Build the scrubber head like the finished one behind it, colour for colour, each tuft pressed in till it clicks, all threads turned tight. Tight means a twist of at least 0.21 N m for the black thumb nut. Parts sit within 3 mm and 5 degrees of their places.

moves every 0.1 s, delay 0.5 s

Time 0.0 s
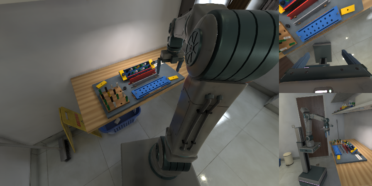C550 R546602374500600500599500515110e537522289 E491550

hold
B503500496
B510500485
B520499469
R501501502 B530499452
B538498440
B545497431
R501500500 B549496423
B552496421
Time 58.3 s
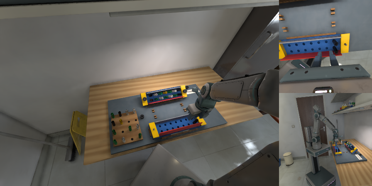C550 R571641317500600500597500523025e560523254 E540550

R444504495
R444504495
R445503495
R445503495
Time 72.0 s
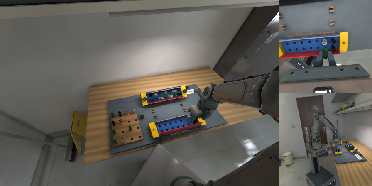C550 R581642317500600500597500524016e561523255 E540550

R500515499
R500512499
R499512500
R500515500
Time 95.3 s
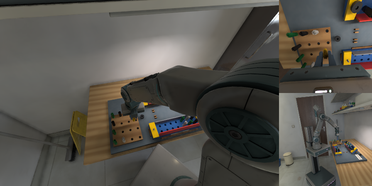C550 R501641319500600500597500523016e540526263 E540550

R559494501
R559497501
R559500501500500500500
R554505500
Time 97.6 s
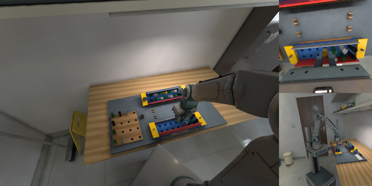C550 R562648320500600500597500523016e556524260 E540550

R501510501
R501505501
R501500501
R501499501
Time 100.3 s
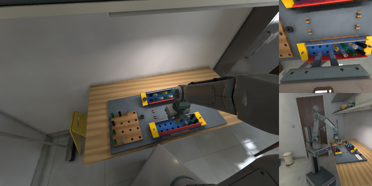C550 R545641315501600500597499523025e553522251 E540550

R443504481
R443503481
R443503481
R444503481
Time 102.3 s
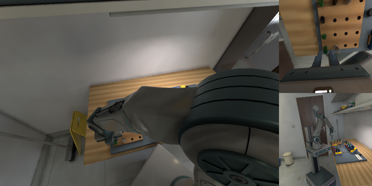C550 R470645289500600500597500523025e529528260 E540550

R501506500
hold
hold
R500500500501500500475
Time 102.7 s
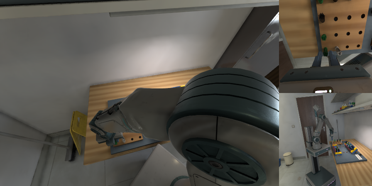C550 R470652289500600499597500523025e526530263 E540550

hold
R500500499500500500500
hold
hold
R500493500
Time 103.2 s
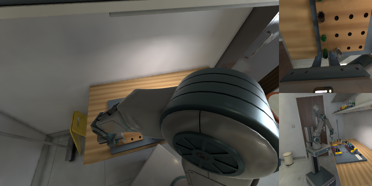C550 R470654289500600500597500523017e525531264 E540550

R501483500
R504467501
R510455502
R520451505
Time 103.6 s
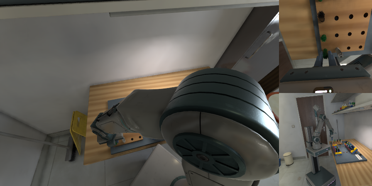C550 R470654289500600500597500523016e525531264 E540550

R531456507
R541466509
R548475511
R552484512
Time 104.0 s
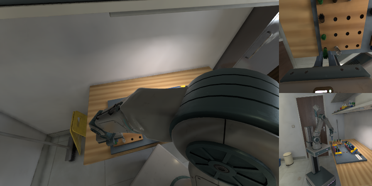C550 R471645289500600500597500523016e532527258 E540550

R554491514
R555497514
R555501514
R555503513
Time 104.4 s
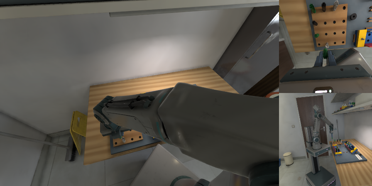C550 R486628293500600500597500523016e544522245 E540550

R555505513
R555507513
R555509514500500500500
R555510514
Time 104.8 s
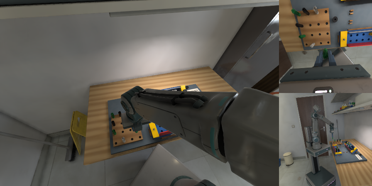C550 R508626299500600500597500523016e550520237 E540550

R554511513
R553512513
R553515513
R548518512
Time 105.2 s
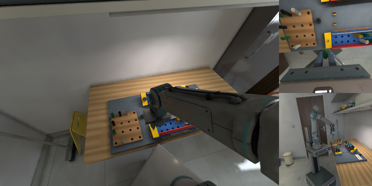C550 R527628303500600500597500523016e553520234 E540550

R539520510
R525518507
R513515504
R505510501
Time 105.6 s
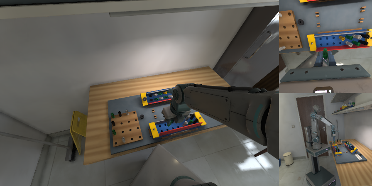C550 R552633309499600500597501523016e554520240 E540550

R501505500
R500502500
hold
hold
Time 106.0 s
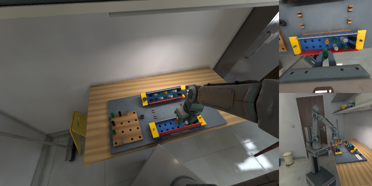C550 R563640312500600500597500523016e556522248 E540550

hold
R500507500
R501515500
R501518500
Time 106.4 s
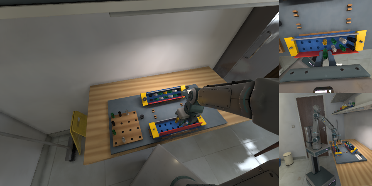C550 R564642312500600500597500523016e556522250 E540550

R500514501
R500512500e496503511
R500513500
R500515500
R500515500
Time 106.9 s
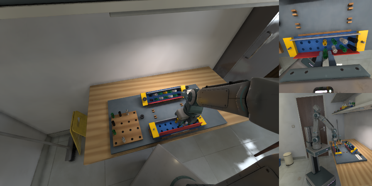C550 R564646312500600500597500523016e556523253 E540550

R500512500
R500510500
R500505500
R500500500
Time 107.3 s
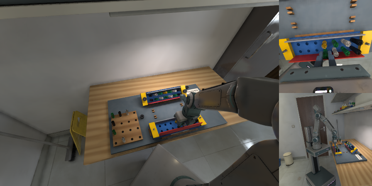C550 R564651313500600500597500523016e555524258 E540550

R500499500
hold
hold
R500499500500500500510
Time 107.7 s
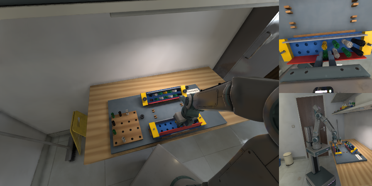C550 R564652313500600500597500523016e555524259 E540550

R500499500500500500509
hold
hold
R500498500
R500490500
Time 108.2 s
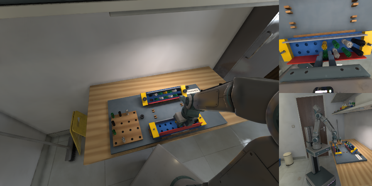C550 R564652312500600500597500523016e555524258 E540550

R500481500
R496476499
R489478498
R472485497
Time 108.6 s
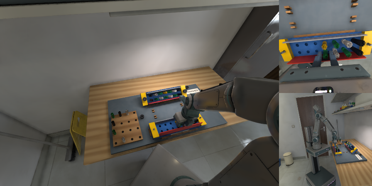C550 R564651312500600500597500523025e555524258 E540550

R456492496
R445498494
R441500494
R441501494
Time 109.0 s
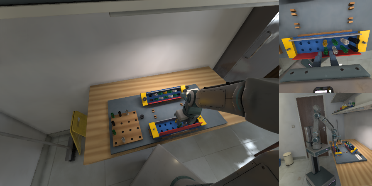C550 R561642312500600500597500523025e555522250 E540550

R440502494
R440503495
R440503494
R441503494
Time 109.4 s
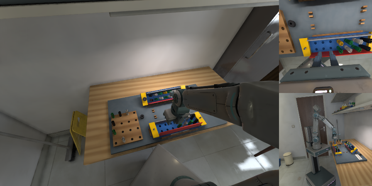C550 R542641310501600500597499523025e552521247 E540550

R441503494
R440504494
R440504494
R441504494
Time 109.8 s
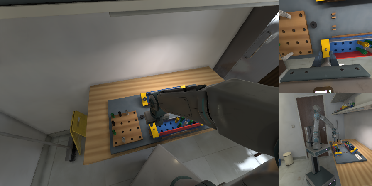C550 R518642308501600500597499523025e546522251 E540550

R442503494
R446503495e470511511
R452502495e472511508
R465502496
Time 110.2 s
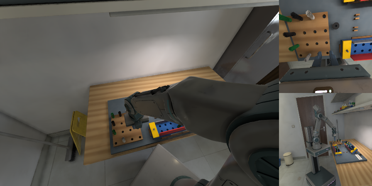C550 R494644305500600500597500523025e538525257 E540550

R479501498
R491501499
hold
R500500500
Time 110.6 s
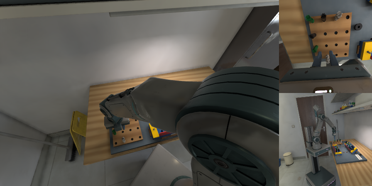C550 R472645303500600500597500523025e526529262 E540550

hold
hold
R500509500
R500518500
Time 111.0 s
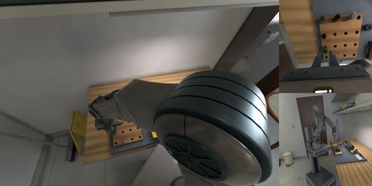C550 R467645302500600500597500523025e523531263 E540550

R501522500
R500518500
R500511500
R500505500
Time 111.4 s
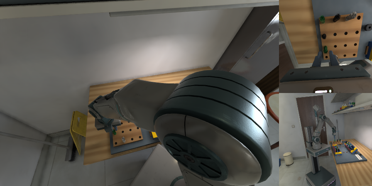C550 R466647303500600500597500523025e523531264 E540550

hold
hold
R500500500500500500475
hold
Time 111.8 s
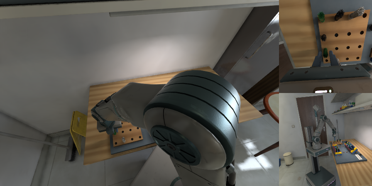C550 R467654302500600500597500523025e520534267 E540550

hold
hold
R500495500
R500486500
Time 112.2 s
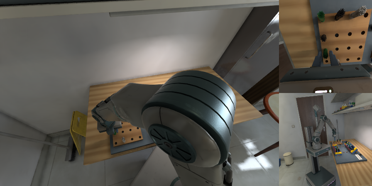C550 R467654303500600500597500523017e520534267 E540550

R507480501
R518479503
R533482506
R547484508
R556487509
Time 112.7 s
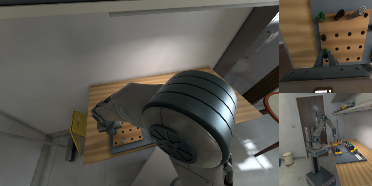C550 R467650303500600500597500523016e521533266 E540550

R559488510
R559490510
R558491510
R559491510
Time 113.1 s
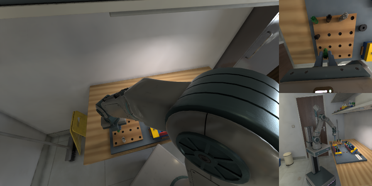C550 R478644305500600500597500523016e530528261 E540550

R558491510
R559492510
R559494510
R559496510
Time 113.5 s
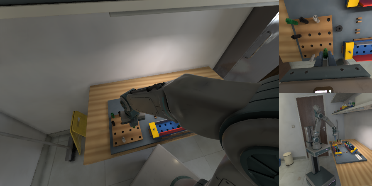C550 R501640309500600500597500523016e541524255 E540550

R559498511
R556502510
R550507509
R537511506
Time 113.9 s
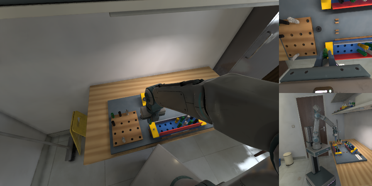C550 R528637313500600500597500523016e549522249 E540550

R521513504
R509511501
R502507500
R500503500
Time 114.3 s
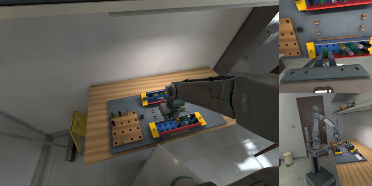C550 R547637317500600500597500523016e553522249 E540550

hold
hold
hold
R500508500
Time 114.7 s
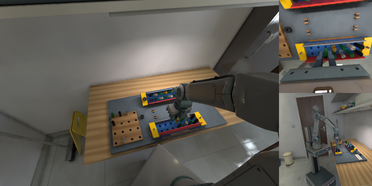C550 R553642318500600500597500523016e553522253 E540550

R500515501
R500518501
R500514501
R500512499
R500513500
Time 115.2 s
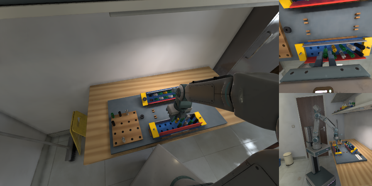C550 R553644318500600500597500523016e553523254 E540550

R500515500
R500516500
R500512500
R500511500
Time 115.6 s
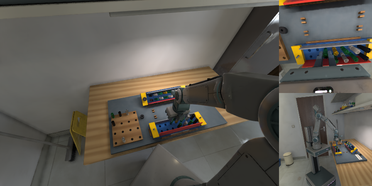C550 R553650318500600500597500523016e553524259 E540550

R500506500
R500501500
R500499500
hold
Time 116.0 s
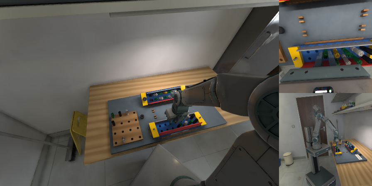C550 R553652319500600501597500523016e553525263 E540550

hold
hold
hold
R500499501499500500510
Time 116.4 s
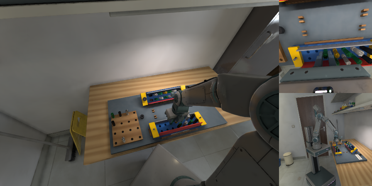C550 R553652318500600500597500523016e553525261 E540550

R500499501499500500509
hold
R500500499
R500495499
R500486499
R498478500
R494476501
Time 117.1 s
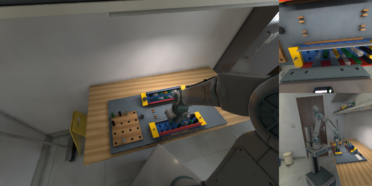C550 R553651318500600500597500523025e553525262 E540550

R482480505
R466488509
R452496511
R445501513
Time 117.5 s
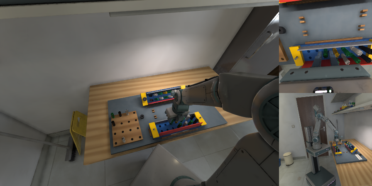C550 R553647318500600500597500523025e553524258 E540550

R443502514e480506517
R443503514
R443504513
R443505514
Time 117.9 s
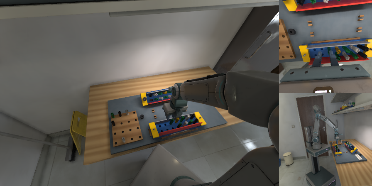C550 R543641321500600500597500523025e550523257 E540550

R444505514
R443505514
R446504513501500500500
R451504511
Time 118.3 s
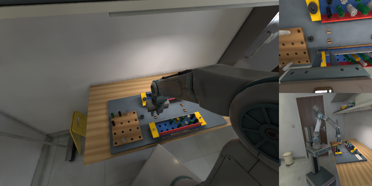C550 R518642326501600499597500523025e542526264 E540550

R461503509
R474502506
R486501504
hold
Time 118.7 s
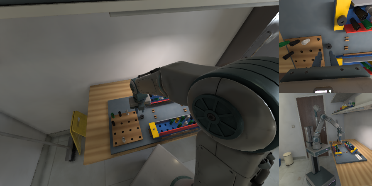C550 R498644331500600499597500523025e532532273 E540550

hold
hold
hold
hold
